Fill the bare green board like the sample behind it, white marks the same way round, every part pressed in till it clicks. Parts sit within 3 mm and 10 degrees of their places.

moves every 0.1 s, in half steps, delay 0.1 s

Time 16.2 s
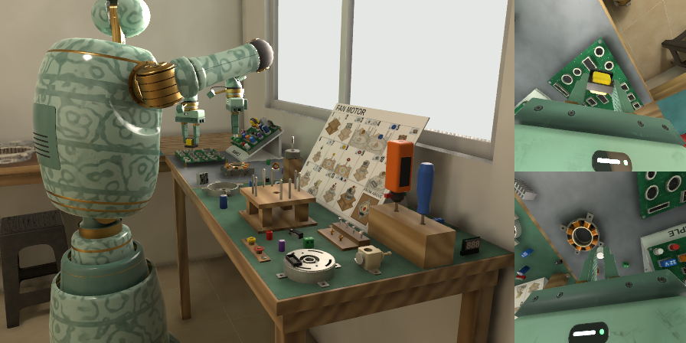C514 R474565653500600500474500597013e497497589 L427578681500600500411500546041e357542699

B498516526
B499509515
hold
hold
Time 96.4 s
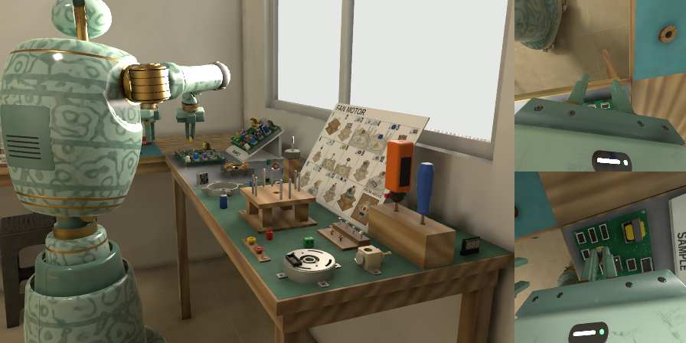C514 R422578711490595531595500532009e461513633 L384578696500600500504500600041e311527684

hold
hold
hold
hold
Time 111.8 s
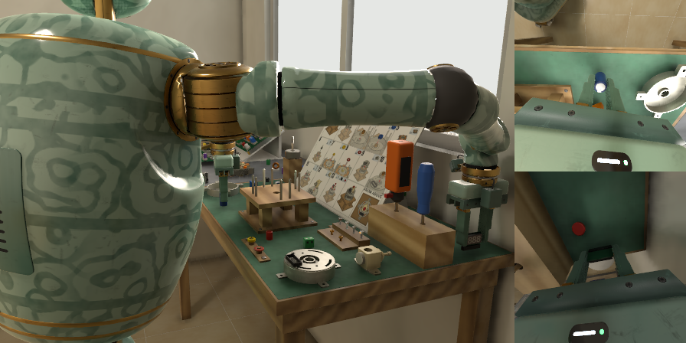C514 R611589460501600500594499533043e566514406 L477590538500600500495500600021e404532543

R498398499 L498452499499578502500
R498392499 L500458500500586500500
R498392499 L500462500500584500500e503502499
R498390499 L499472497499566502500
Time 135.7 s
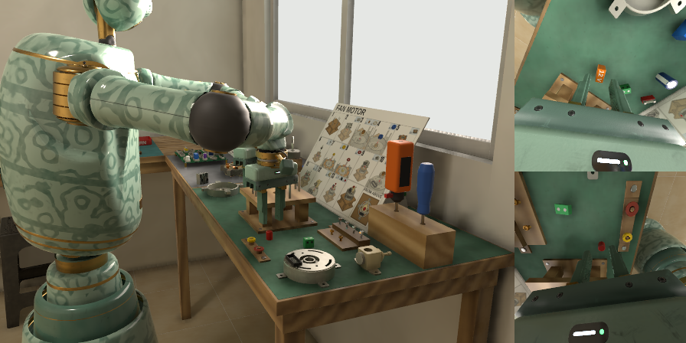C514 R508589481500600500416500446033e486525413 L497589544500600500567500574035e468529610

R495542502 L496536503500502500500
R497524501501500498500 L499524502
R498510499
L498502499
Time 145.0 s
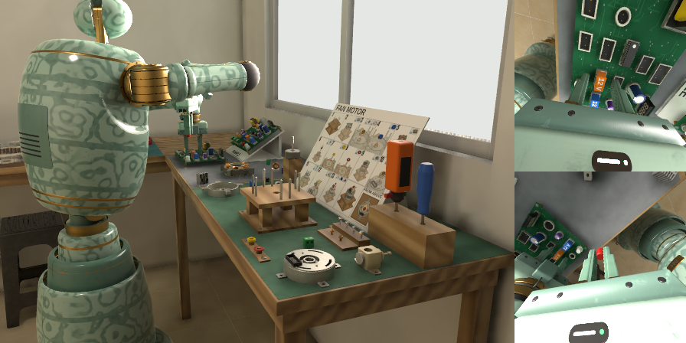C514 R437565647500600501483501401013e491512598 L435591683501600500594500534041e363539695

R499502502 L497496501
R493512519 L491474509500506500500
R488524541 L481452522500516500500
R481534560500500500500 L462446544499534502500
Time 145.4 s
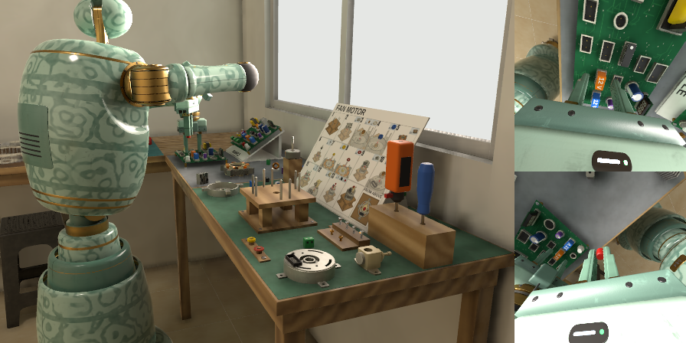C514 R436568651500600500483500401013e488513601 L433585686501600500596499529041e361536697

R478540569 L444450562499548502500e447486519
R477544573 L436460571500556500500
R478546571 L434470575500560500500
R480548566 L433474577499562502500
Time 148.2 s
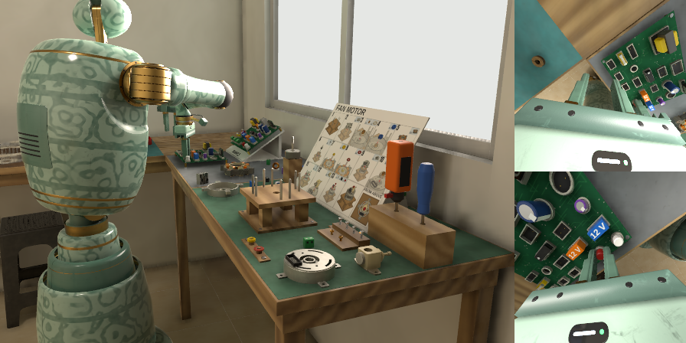C514 R429592676500600501483501401013e469528616 L408572714500600500588500452041e339533702

R499496497
R499492497
hold
hold
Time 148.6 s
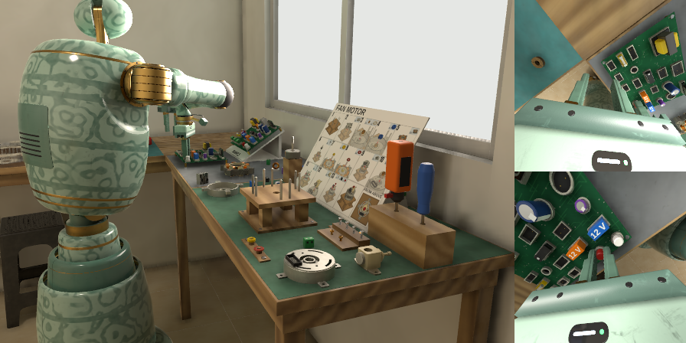C514 R429592676500600500483500401013e469527616 L408572715500600500588500452041e339533702

hold
R499492497499500502518
hold
R501494498
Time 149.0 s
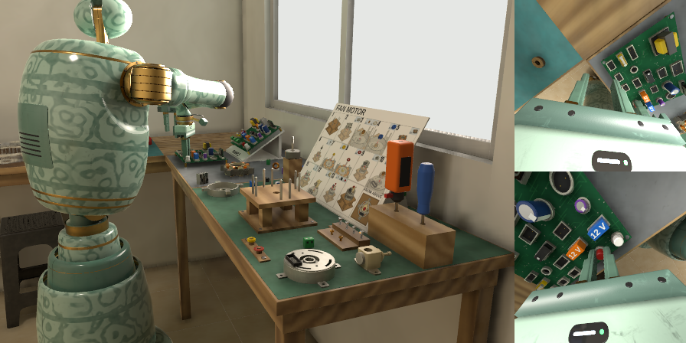C514 R429592676500600500483500401031e469527616 L408572715500600500588500452041e339533702

R500500500
R500498500 L503502499500502500500
R502476496500496500500 L510510498500512500500
R508454493500490500500 L519518498500524500500
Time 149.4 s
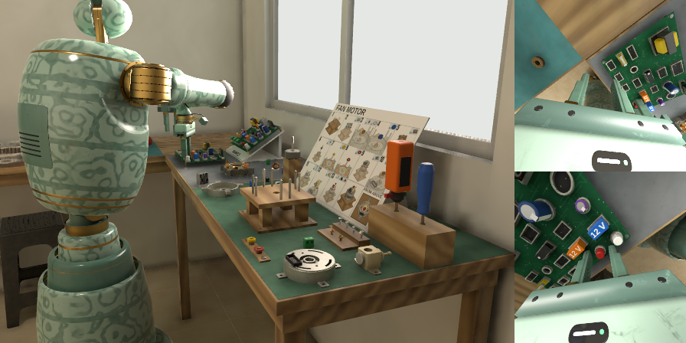C514 R429591676500600500484500401031e469526616 L409572715500600500587500451041e340534702

R525446481500476500500 L528526498500532500500
R539450470500462500500 L529528500500534500500
R540466466500460500500 L519518498500522500500
R534484470498466499500
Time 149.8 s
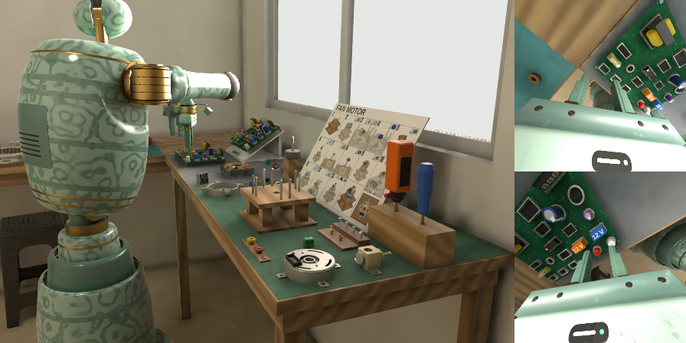C514 R435580671500600500505500400031e478518611 L414578715500600499574500433041e345538700

R519496483498480499500
R507498494
hold
hold
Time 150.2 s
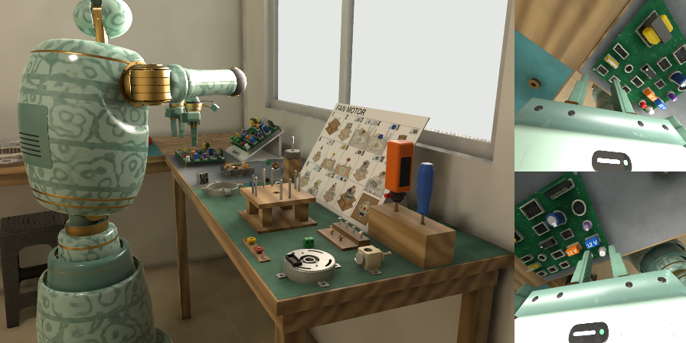C514 R439579668500600500517500402031e480517609 L414578715500600500573500432041e345539700

R498500499
B498495493
B495485481
B492475468
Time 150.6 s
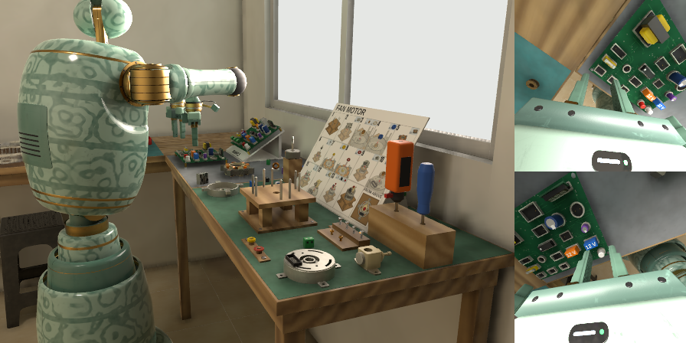C514 R442579664500600499515499401031e482517604 L419579712500600499571499430041e350539698

B489466456
B485459446
B483453439
B481449433
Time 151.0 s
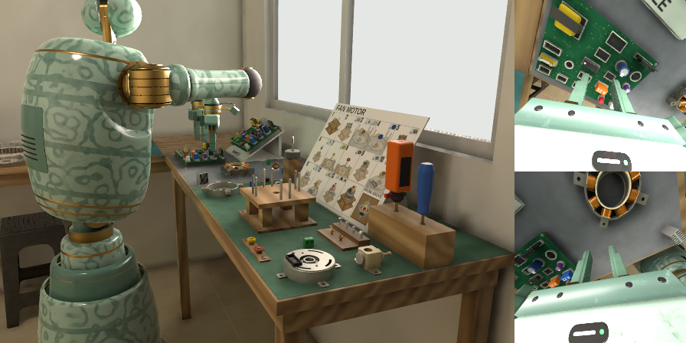C514 R466579635500600499499499400031e496517569 L450578685500600500560500420041e380539683

B480447430
B480447430
B481450433
B482454438
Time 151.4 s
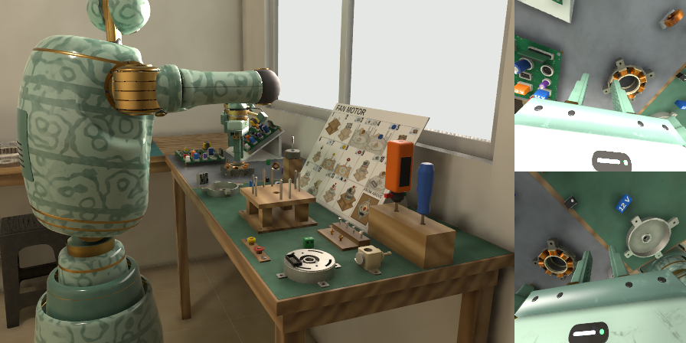C514 R489579590500600500478500403031e504517520 L485578643500600500541500409041e415539656

B485459446
B488466456
B492475468
B495485481
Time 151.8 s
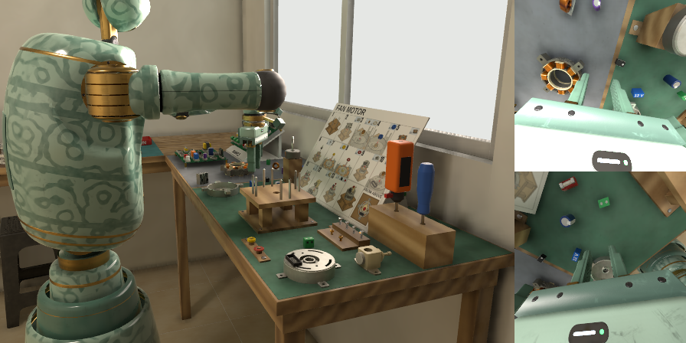C514 R499579559500600500464500407031e504517488 L502578611500600500528500404041e435539635

hold
hold
hold
hold
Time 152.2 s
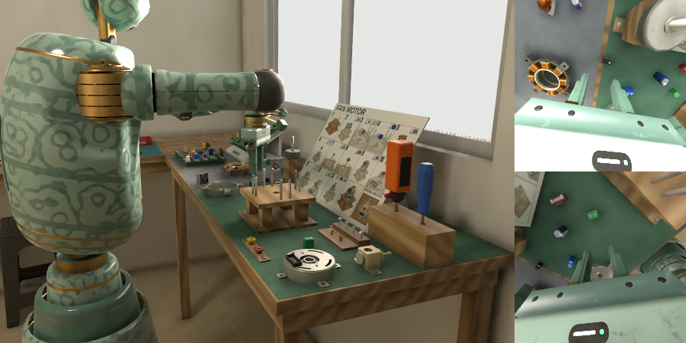C514 R499579557500600500463500407031e504517485 L503578610500600500527500404041e436539633

hold
hold
hold
R500472496 L506514496500504500500
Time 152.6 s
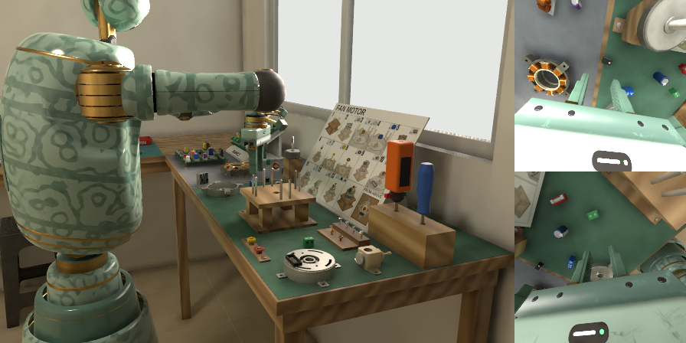C514 R499579557500600500463500407031e504517485 L503578609500600500527500404041e436539633

R504442486500498500500 L513530491500510500500
R510430465500492500500 L519542489500512500500
R518432442500488500500 L519548489501512498500
R526450422500484500500 L513546491501510498500
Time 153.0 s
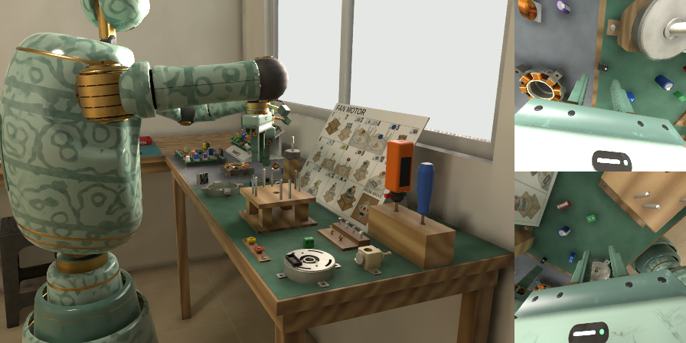C514 R502565550500600500468500405031e506508477 L506587607500600500519500402041e438544628

R530470408500480500500 L507536494
R532486403500480500500 L503518499
R533496401499480502500 L500504500
R532500400497480501500
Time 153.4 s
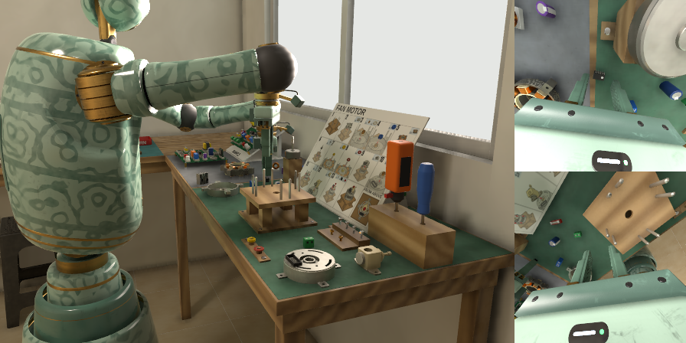C514 R509561529500600501482501402031e507504456 L508592607500600500517500402041e438547626

R532502400498480499500
R533502401500480500500
R532500403500480500500
R532500403497480501500
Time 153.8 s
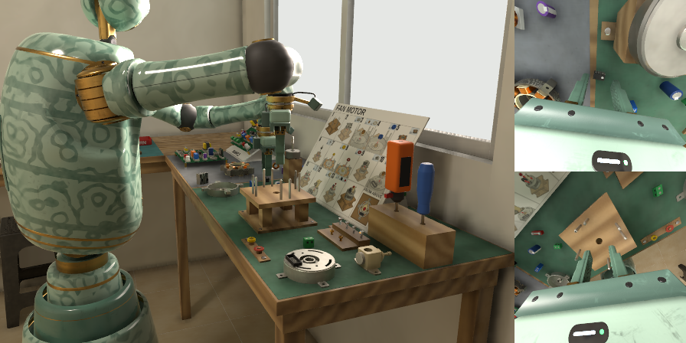C514 R515562510500600501496501400031e504504441 L508592607500600500517500402041e438547626

R532502403497480501500
R532504403498480499500
R532508403500480500500
R530524408500482500500
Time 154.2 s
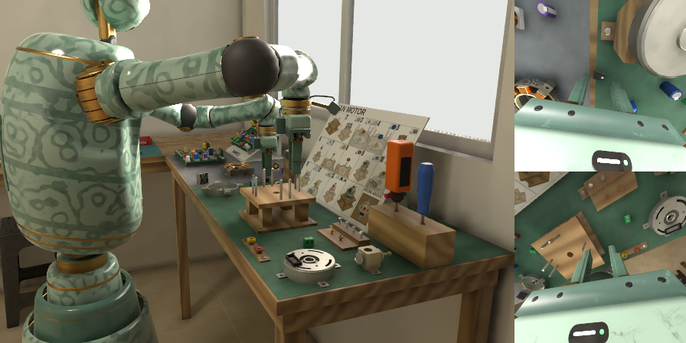C514 R523563486500600500513500401031e495505419 L507592607500600500517500402041e438547626

R526544417498482499500
R520566434498486499500
R515582454498492499500
R509584476500496500500
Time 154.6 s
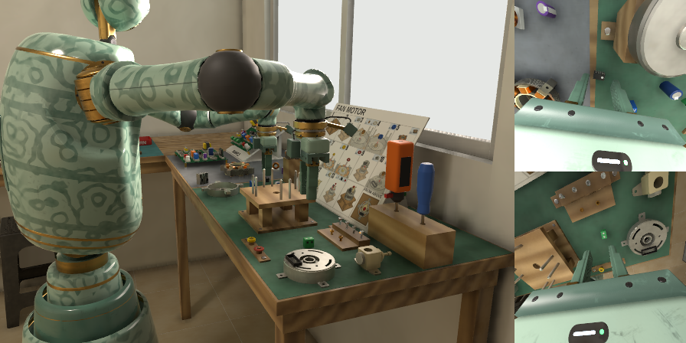C514 R528577471500600500523500403031e490511411 L507592607500600500517500402041e438547626

R502576490501498498500
R499558497
R498538499
R500518500
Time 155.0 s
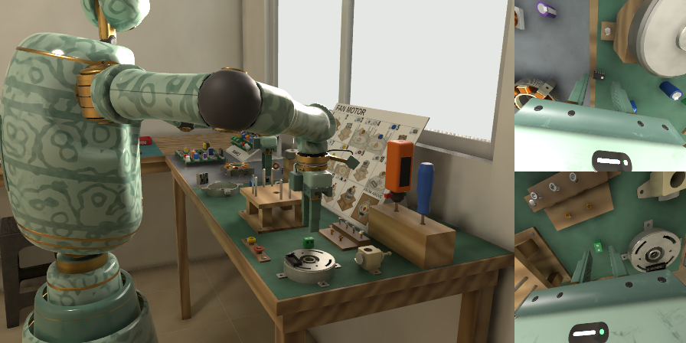C514 R529590470500600500524500403031e490516411 L507592607500600500517500402041e438547626

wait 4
R498500499
hold
hold
hold
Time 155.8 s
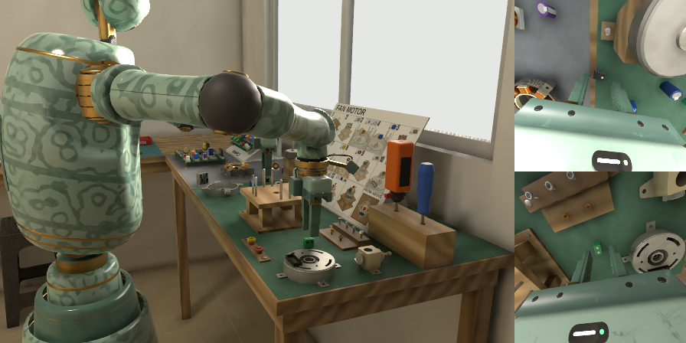C514 R529591470500600500524500403031e490517411 L507592607500600500517500402041e438547626

R498514504 L500510500500502500500
R497528507500498500500 L499522502
R497530505e508504511 L499526502
R497522501e506502507 L499520502
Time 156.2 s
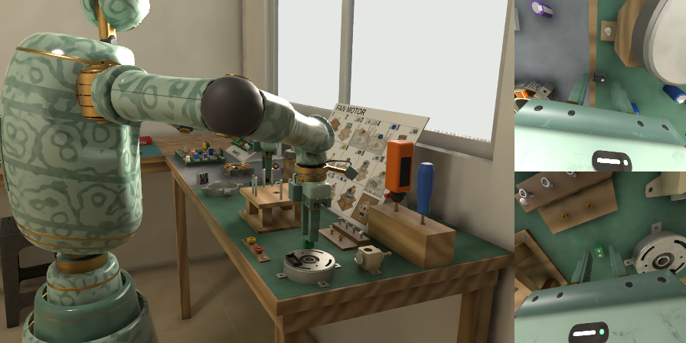C514 R528596471500600500525500403031e492518413 L508596607500600500517500401041e438549625

R498510499
L498502499
hold
hold
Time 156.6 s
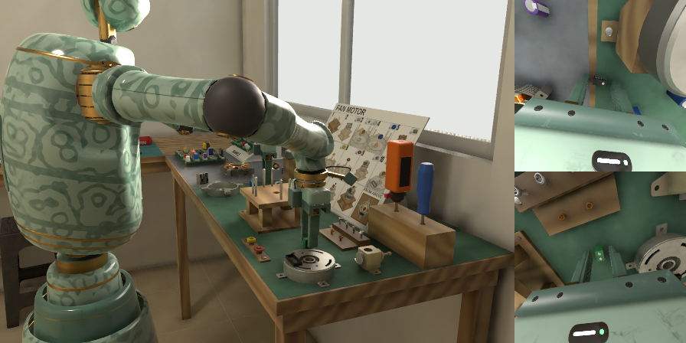C514 R528597471500600500525500403031e492518413 L508597607500600500517500401041e438550625

R498498499500500500469 L500498500500500500460
hold
hold
hold
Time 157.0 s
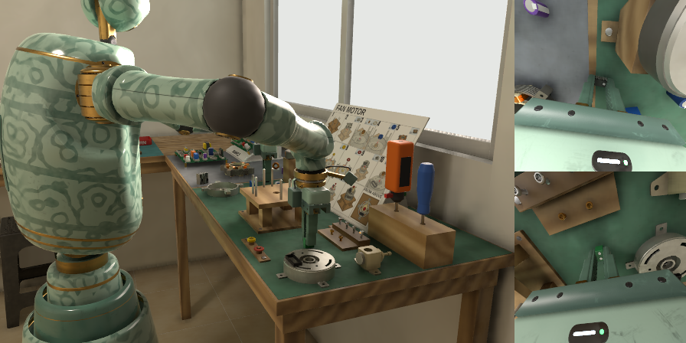C514 R528597471500600500525500403013e492518413 L508597607500600500517500401021e438550625

R500494500 L496496498500498500500
R500468500 L488476492500484500500
R499438502 L477454487500468500500
R498412510500498500500 L463444476500446500500
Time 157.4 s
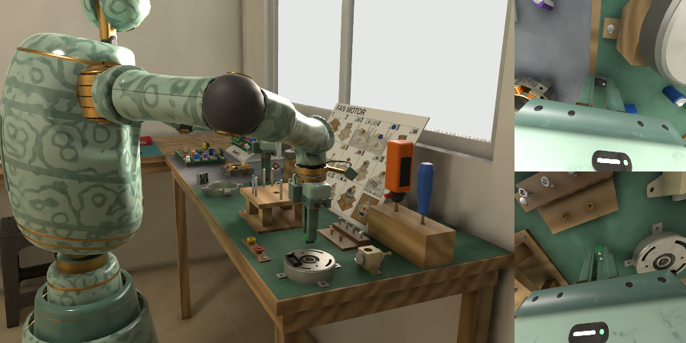C514 R528590471500600500525500403013e491516412 L505592605500600500528500404021e437548628

R496398522499494502500 L451444468500426500500
R494400541499488502500 L445450466500418500500
R493412563500484500500 L447456466497420501500
R490430582500480500500 L457464473497436501500
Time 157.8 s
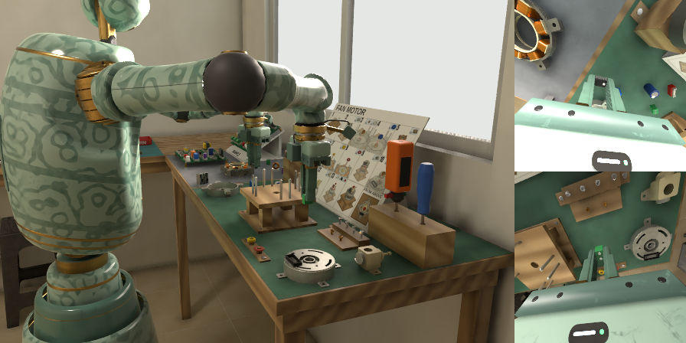C514 R527569480500600500533500406013e494507416 L494582598501600500576500435021e433538635

R489444594500476500500 L469474481499454502500
R488458601499474502500 L485488491499476502500
R488468601500474500500
R491478580500478500500e521478567 L498498499
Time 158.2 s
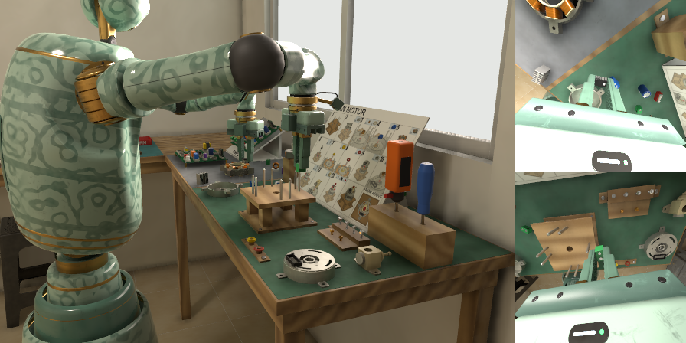C514 R525560501500600499550499414013e502501433 L490578596500600500588500452021e432534637

R493484552503486499500 L498498499500500500500
R495490524503494499500
hold
hold
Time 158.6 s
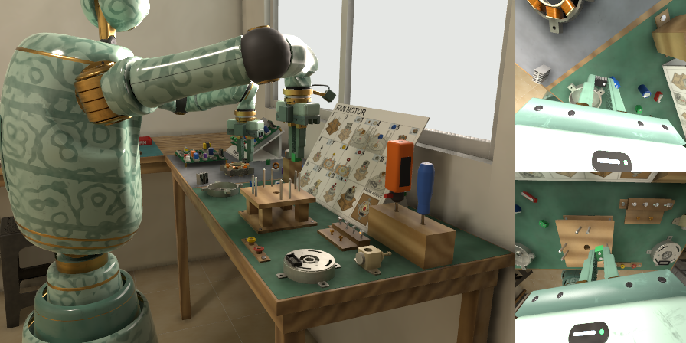C514 R524557508500600500556500417013e503499439 L490578596500600500588500453021e432534637

R500500500
hold
B501504506
B504510517
B506517530
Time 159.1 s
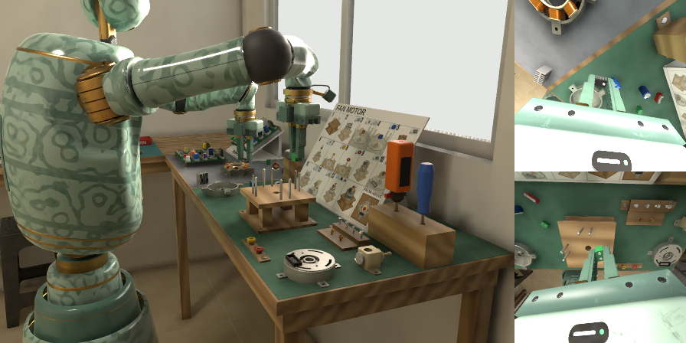C514 R524558513500600500558500418013e505499444 L488578600500600501589500454021e429534640

B508524541
B510531551
B511536560
B511540567
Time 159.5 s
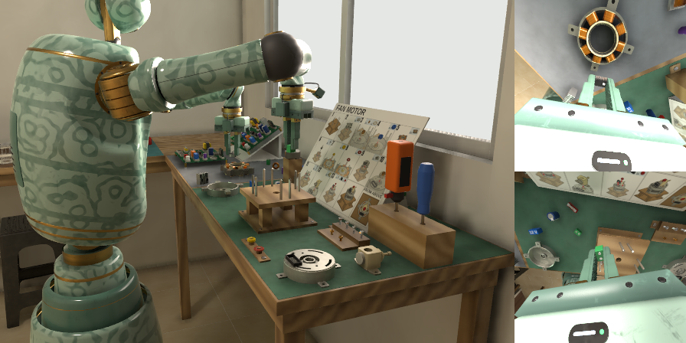C514 R521558548500600500569500428013e512499476 L473578628500600500595500468021e408534659

B512543572
B513544575
R498498499 B513545576
B513545575
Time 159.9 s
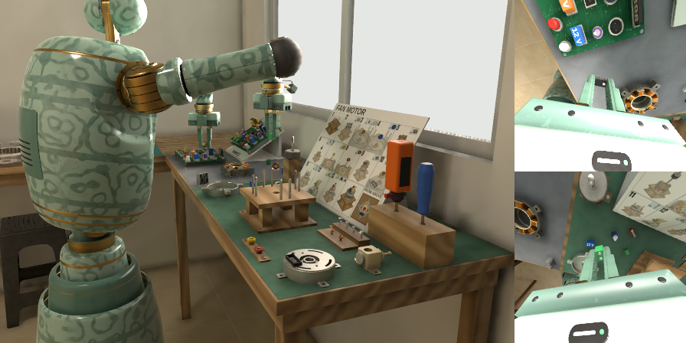C514 R507558597500600500584500445013e515499525 L442578665500600500600500491021e371534680

B513543571
B512539566
B511535560
B509530551
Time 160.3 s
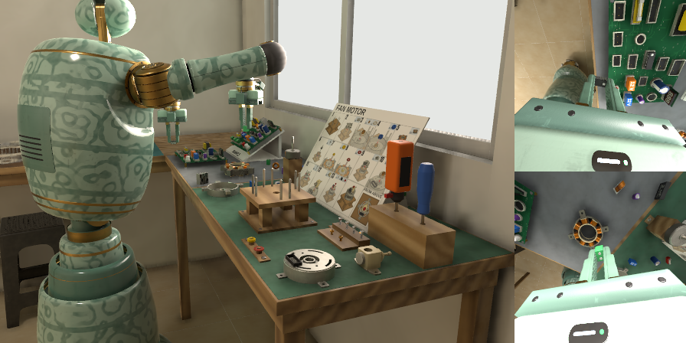C514 R485558638500600500593500464013e507499569 L407578691500600500599500511021e335534691

B508524541
B506518530
B503511518
hold
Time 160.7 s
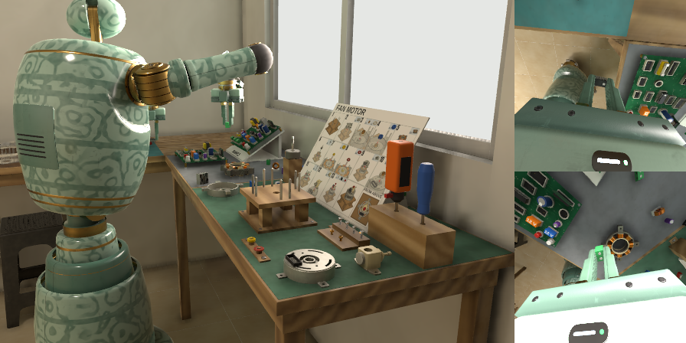C514 R471558656500600500596500473013e500499589 L389579701500600500598500521021e317534694

hold
hold
hold
hold
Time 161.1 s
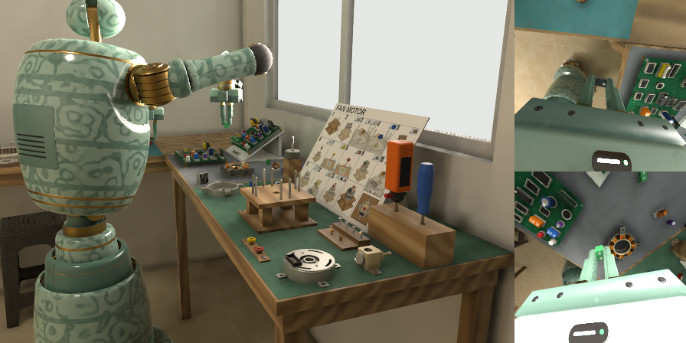C514 R471558656500600500596500473013e500499589 L389578700500600500598500521021e317534694

hold
hold
hold
hold
R495514506500486500500 L526498492500478500500
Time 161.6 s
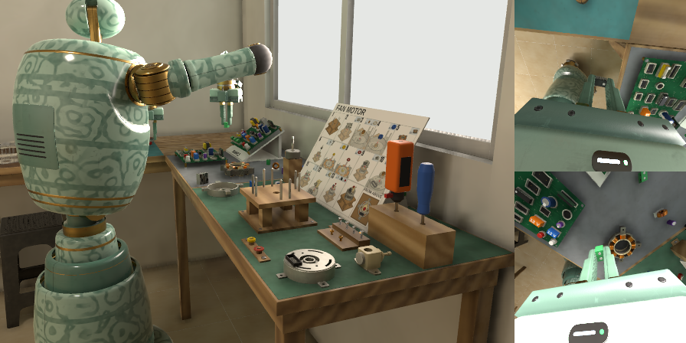C514 R471558656500600500596500473013e500499589 L389578700500600500598500521021e317534694

R493532514500472500500 L553500485500452500500
R492548521500462500500 L575500482503434499500
R490554522502456501500 L585500478503424499500
R488548521502456501500 L589498475501420498500
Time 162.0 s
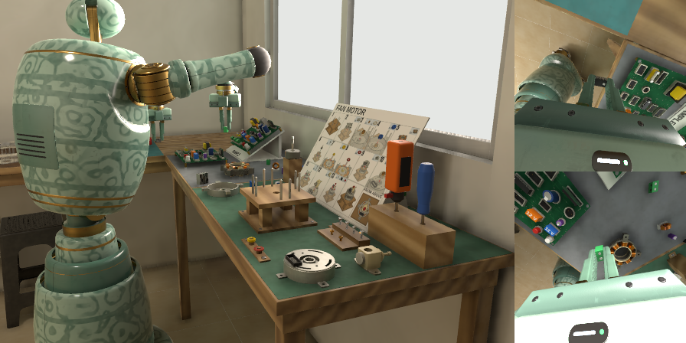C514 R470566659500600499600500495013e498504594 L401579697500600500583500556021e332531695

R492538516502464501500 L591498476501418498500
R496522509502480501500 L591498476501418498500
R499506502 L591500476503418499500
L592502477504418497500
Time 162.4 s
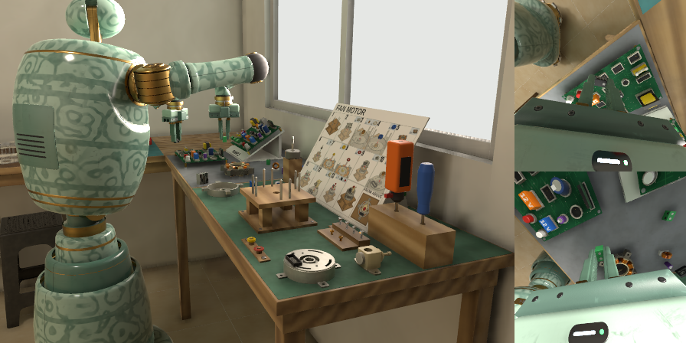C514 R469573662500600500599500517013e497506597 L421579692499600500534501594021e352525691

L591506476502418496500
L578518479501428498500
L563530483501442498500
L540534490502464496500
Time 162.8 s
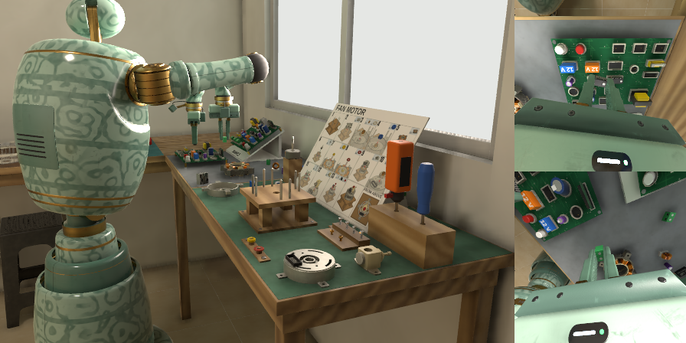C514 R469573662500600500599500517013e497506597 L440582687499600500478500598021e369524683

L518532495502484496500
L504520497
hold
L498500499
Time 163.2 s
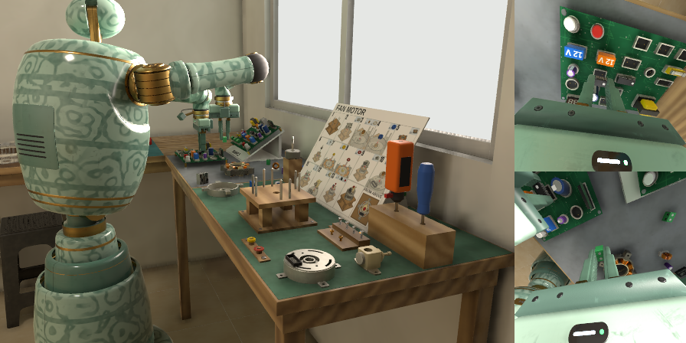C514 R468573662500600500599500517013e497506597 L444587686501600500466500594021e371527681

hold
hold
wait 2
L497510496499498502500
L496522494
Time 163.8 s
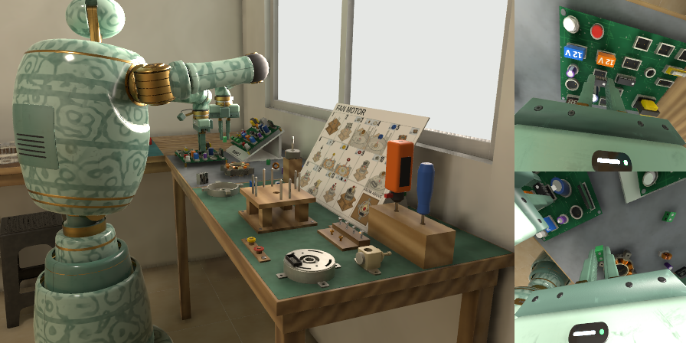C514 R468572662500600500599500517013e497506597 L443588686500600500466500594021e371527681

L499526497
L502520501
L501516498
L499516497
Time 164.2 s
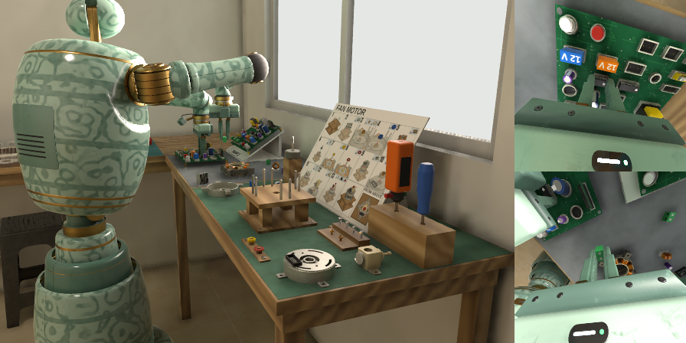C514 R468572662500600500599500517013e497506597 L443592686500600500466500594021e372530680

hold
hold
L496522498
L496526498
L498526499
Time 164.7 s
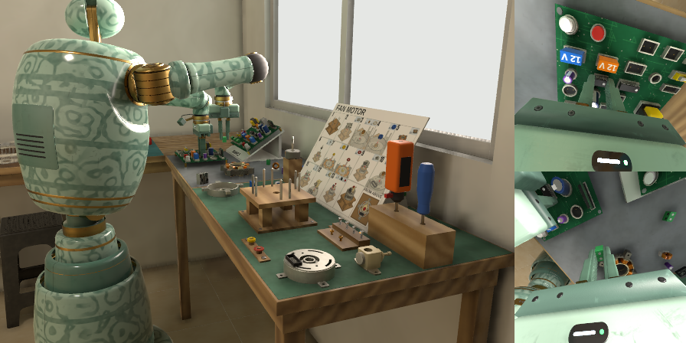C514 R468572662500600500599500517013e497506597 L443592686500600500466500594021e371530680

L498524499
L498510499
L500496500
L500492500
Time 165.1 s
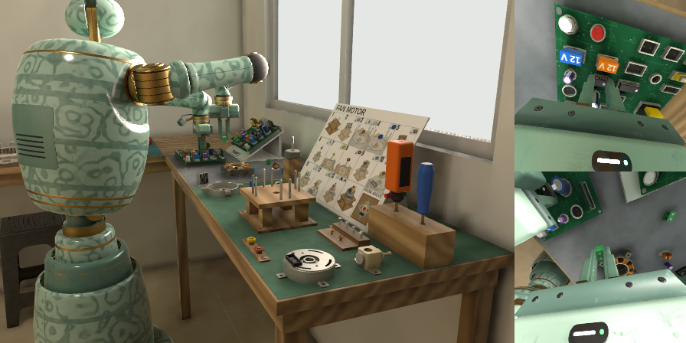C514 R468573662500600500599500517013e498506597 L443592686500600500466500594021e371530680

hold
hold
hold
L500492500500500500517
